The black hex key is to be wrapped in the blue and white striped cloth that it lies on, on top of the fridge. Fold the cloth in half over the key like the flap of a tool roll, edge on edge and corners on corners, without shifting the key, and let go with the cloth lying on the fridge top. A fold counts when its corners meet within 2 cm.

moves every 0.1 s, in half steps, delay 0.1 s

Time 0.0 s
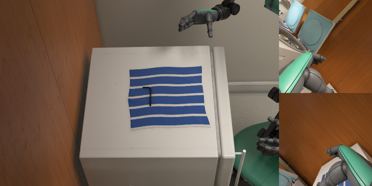C553 R532834570469502405407479530096t515488623i521606624m504606625r487607622l472604602e575763629 L579821444410497544542527587096t515512623i521394624m504394625r487393622l472396602e712848464

hold
R500502494504496500500t500506501i500494501m500494500r500494500l500496502
R499504486510488498500t500511501i500489501m500488500r500488500l500491504
R497508474518482499500t500512501i500488501m500488500r500488500
R496510464522476497500t500513500i500488500m500488500r500488500
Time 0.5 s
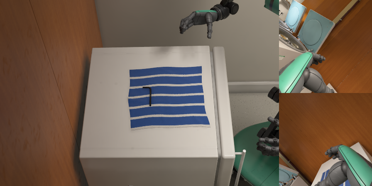C553 R532835568474506404405478524085t515496624i521596626m504598625r488598622l472598605e575762629 L579821444410497544542527587096t515512623i521394624m504394625r487393622l472396602e712848464

R496512456524472495500t500512500i500489500m500488500r500488500l501495503
R498512452526472493500t500512500i500489500m500488500r500488500l501490503
R498514450528472493500t500512500i500489500m500488500r500488500l500485503
R498514446528474493500t500511500i500489500m500488500r500488500l500485501
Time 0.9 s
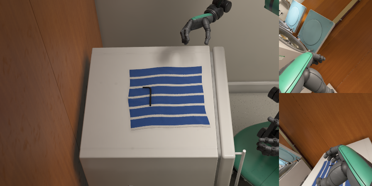C553 R532838559493524403402479502056t515511624i521582626m504583625r488583622l473588609e575758628 L579821444410497544542527587096t515512623i521394624m504394625r487393622l472396602e712848464

R500514444528474493500t500510500i500488500m500488500r500488500l500488500
R501514442528474493500t500509500i500494500m500495500r500495500l500491500
R501514438528474491500t500502500i500495500m500496500r500496500l500496500
R501516434528476491500t500503500m500498500l500497500
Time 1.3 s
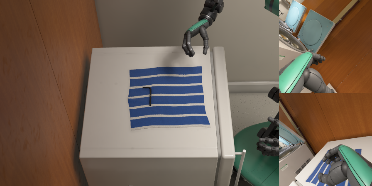C553 R532842547513543410403486479032t515523625i521570626m504571625r488571622l472573609e574755626 L579821444410497544542527587096t515512623i521394624m504394625r487393622l472396602e712848464

R503516430530478491500t500502499i500496499
R505518426530478491500t501509498i500494499m500496499
R505518420532480491500t500501500i500501500m500499500
R506520416534484493500
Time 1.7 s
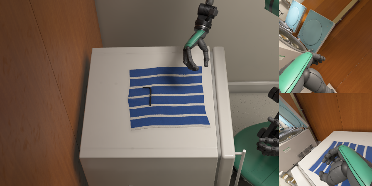C553 R534847533530558425407499462022t516528623i521565625m504567625r488569622l472571609e571755623 L579821444410497544542527587096t515512623i521394624m504394625r487393622l472396602e712848464

R503518430532488497500e479562511
R504512448524492499500i500501500m500501500e493580524
R502508460520498503500e491572514
R508510460518496501500e482558501
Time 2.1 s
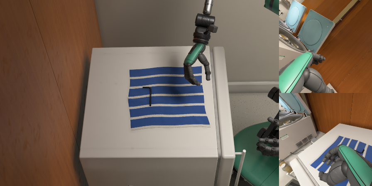C553 R535850520538571440411510456027t515526624i521568625m504568625r488569622l472571609e566767625 L579821444410497544542527587096t515512623i521394624m504394625r487393622l472396602e712848464

R502514458520500505500
R504516446526502507500
R505520438534506511500
R507520440533510515500
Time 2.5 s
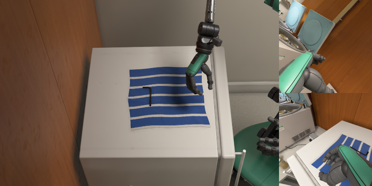C553 R536854510535581453410514458028t515526624i521568625m504568625r488569622l472571609e560779622 L579821444410497544542527587096t515512623i521394624m504394625r487393622l472396602e712848464

R506518450531514517500
R506516458529516519500
R505516466529518521500
R505516470529520521500
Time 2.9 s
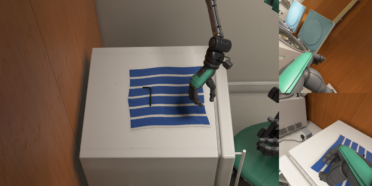C553 R536858501520593470405511470028t515526624i521568625m504568625r488569622l472571609e549793609 L579821444410497544542527587096t515512623i521394624m504394625r487393622l472396602e712848464

R503516474527522521500
R503516478525522521500
R505516480523522521500
R505514484521520519500e487532419
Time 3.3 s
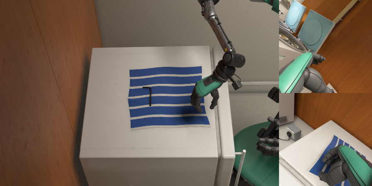C553 R536861496502599485401500486028t515526624i521568625m504568625r488569622l472571609e543805592 L579821444410497544542527587096t515512623i521394624m504394625r487393622l472396602e712848464

R503512488519518517500e491520428
R500508492515514515500
R502506494512510511500
R502504498506506506500
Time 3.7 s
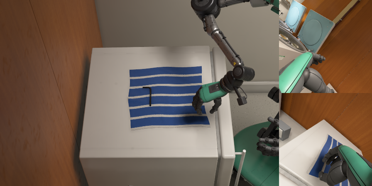C553 R536863494489599498401489497028t515526624i521568625m504568625r488569622l472571609e541810578 L579821444410497544542527587096t515512623i521394624m504394625r487393622l472396602e712848464

hold
hold
hold
R494518500500500492500
R490536500501500486500
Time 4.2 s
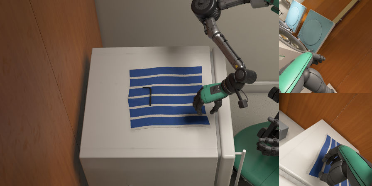C553 R536864494488599500401488499028t515526624i521568625m504568625r488569622l472571609e541811575 L579821444410497544542527587096t515512623i521394624m504394625r487393622l472396602e712848464

R488546501501500484500
R488544501501500484500
R492538500
R496528500498500496500
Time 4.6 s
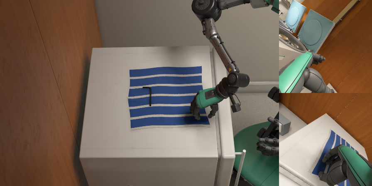C553 R534872494498600501400498499028t515526624i521568625m504568625r488569622l472571609e542813577 L579821444410497544542527587096t515512623i521394624m504394625r487393622l472396602e712848464

R500522500
R500520500
hold
R502512500
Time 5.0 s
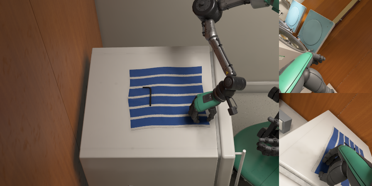C553 R534877494500600500400500499027t515526624i521568625m504568625r488569622l472571609e543814577 L579821444410497544542527587096t515512623i521394624m504394625r487393622l472396602e712848464

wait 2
R500508502t501501500r500496500l500496500
R498506502t501508499i500497500m500499500r500495500l500495500
R496504500t502516496i500493498m500497499
R494504500t502519494i500491498m500495499r500497500l500497500
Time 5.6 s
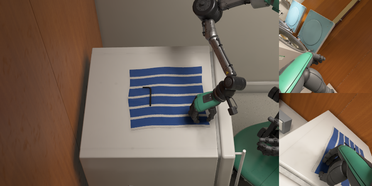C553 R534877494500600499400500499025t515527624i521567625m504567625r488566622l472568609e543814577 L579821444410497544542527587096t515512623i521394624m504394625r487393622l472396602e712848464

R496504500t501514495i500492498r500498500l500497500
R496502502m500497500r500498500
R496502502i500497499m500498500r500497500l500498500
R494502500t500503499i500496499m500498500l500498500
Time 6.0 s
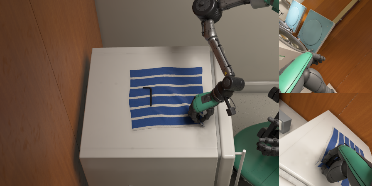C553 R532877494500600500400500499001t517545619i521559623m504562623r488562622l472564609e542814577 L579821444410497544542527587096t515512623i521394624m504394625r487393622l472396602e712848464

R494502500t500504499r500498500
R494500500m500499500r500498500l500498500
R494502500t500505499i500496499m500499500l500498500
R494502500
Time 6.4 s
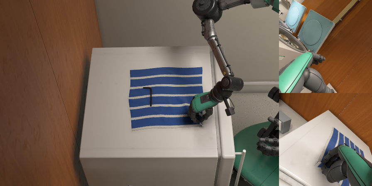C553 R531877494500600500400500499000t517545619i521558623m504560623r488560622l472562609e542814577 L579821444410497544542527587096t515512623i521394624m504394625r487393622l472396602e712848464

Ri499495499m500499500r500499500
Rt500506498i499494499m500498500r500499500l500499500
Rr500498500
Rl500498500
Rt501508497i500494498m500499500
R498500502r500499500e496492498
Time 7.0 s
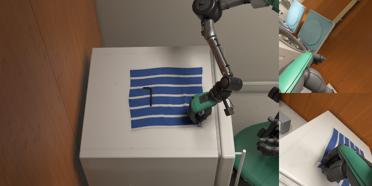C553 R531877494500600499400500499000t516545620i520557624m504557623r488557622l472559609e542814578 L579821444410497544542527587096t515512623i521394624m504394625r487393622l472396602e712848464

R490486502i500493498m500498500
R480466501r500499500l500499500
R466446499500500508500
R456438500501500516500t501509497i500492498m500498500r500499500l500499500
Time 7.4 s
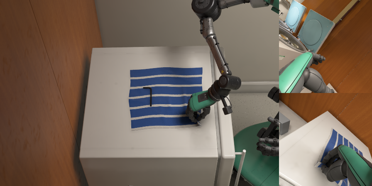C553 R529874494500600500400500499000t516545620i521558624m504556623r488556622l472558609e541811578 L579821444410497544542527587096t515512623i521394624m504394625r487393622l472396602e712848464

R468456499501500514500
Ri499491497r500499500l500499500
Rt501510496m500498499r500498500l500498500
R500500500m500497499
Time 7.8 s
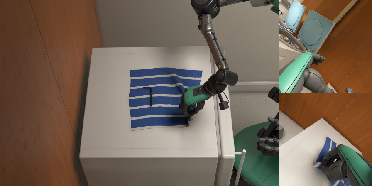C553 R522865494492600500400492499000t516545621i521558625m504556624r488555622l472557609e540809578 L579821444410497544542527587096t515512623i521394624m504394625r487393622l472396602e712848464

Rt501510496i500490497
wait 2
Rt501511495r500499500l500499500
Ri499490496
R488492499500500504500
R466474501500500510500
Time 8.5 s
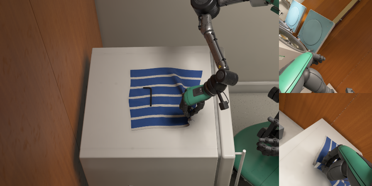C553 R522865494492600500400492499000t516545621i521557625m504555624r488552622l472554609e540809578 L579821444410497544542527587096t515512623i521394624m504394625r487393622l472396602e712848464

R444460500499500516500
R432462499499500520500
R428470501499500520500
R426480501499500520500
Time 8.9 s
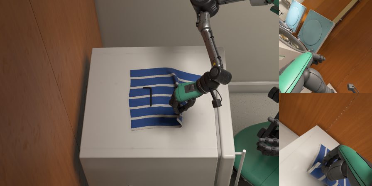C553 R510858493481598500402481499000t516545621i521557625m504555624r488552622l472554609e540807579 L579821444410497544542527587096t515512623i521394624m504394625r487393622l472396602e712848464

R426492499499500522500e496492498
R426508499499500526500e498498494
R430522499499500526500
R436538499499500524500
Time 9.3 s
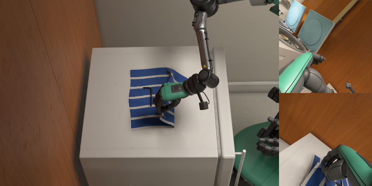C553 R494858493465594500406465499000t516545621i521557625m504555624r488552622l472554609e539805579 L579821444410497544542527587096t515512623i521394624m504394625r487393622l472396602e712848464

R442552499499500522500
R450562500499500520500
R464560500499500514500
R478544499500500508500
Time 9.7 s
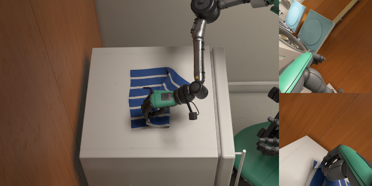C553 R482868493452588500412452498000t516545621i521557625m504555624r488552622l472554609e540810575 L579821444410497544542527587096t515512623i521394624m504394625r487393622l472396602e712848464

R490526500
hold
hold
R502500500
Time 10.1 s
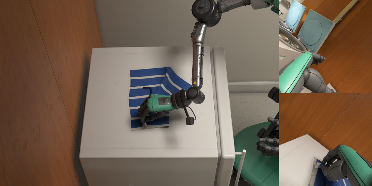C553 R479872493450587500413450498000t516545621i521557625m504555624r488552622l472554609e541813573 L579821444410497544542527587096t515512623i521394624m504394625r487393622l472396602e712848464

hold
R496500500
R488500499
R486498499t501509497i499491497r500501500l500501500
R490498500t500499500i499499499m500504501r500507500l500507500
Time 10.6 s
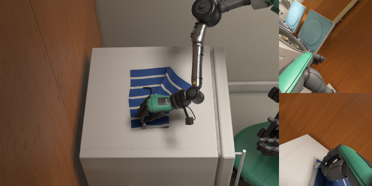C553 R479873493450587500413450498000t516545621i521557625m504555624r488552622l472554609e541813572 L579821444410497544542527587096t515512623i521394624m504394625r487393622l472396602e712848464

R496496500t499486502i500507500m500511501r500511500l500510500
R500494500t499480503i500511500m500513501r500514500l500511500
R502490500t499482503l500508500
R500486500t500491501r500506500l500507500
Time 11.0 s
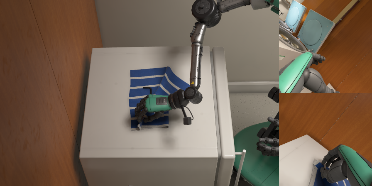C553 R477872493450587500413450498015t515534623i521563625m504564625r488563622l472564609e541813572 L579821444410497544542527587096t515512623i521394624m504394625r487393622l472396602e712848464

R506480508498502498500e494486510
R519470523498508494500
R534464540496516490500
R546464554497524488500
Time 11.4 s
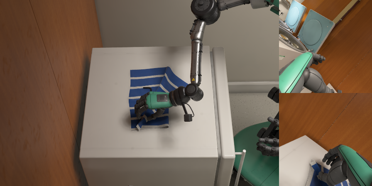C553 R479868495452588500412452501028t515525624i521569625m504568625r488569622l472571609e540810575 L579821444410497544542527587096t515512623i521394624m504394625r487393622l472396602e712848464

R555470564495528484500
R561474571495530482500
R563480575495532480500e504478544
R563488577495534480500
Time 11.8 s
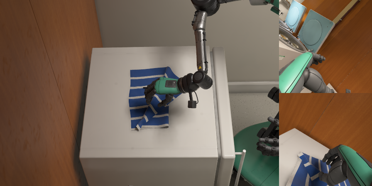C553 R490862508461592504410461519028t515525624i521569625m504568625r488569622l472571609e541807584 L579821444410497544542527587096t515512623i521394624m504394625r487393622l472396602e712848464

R563496577495534478500
R565504575495532478500
R561506573495532480500
R557508569497530482500
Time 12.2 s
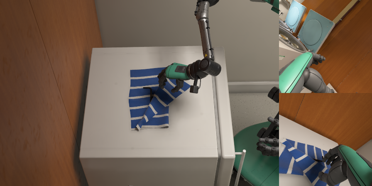C553 R504861523476597507412475541028t515525624i521569625m504568625r488569622l472571609e543804593 L579821444410497544542527587096t515512623i521394624m504394625r487393622l472396602e712848464

R549508560497526484500
R540508548499520486500
R527506533498514490500
R513502517500508494500
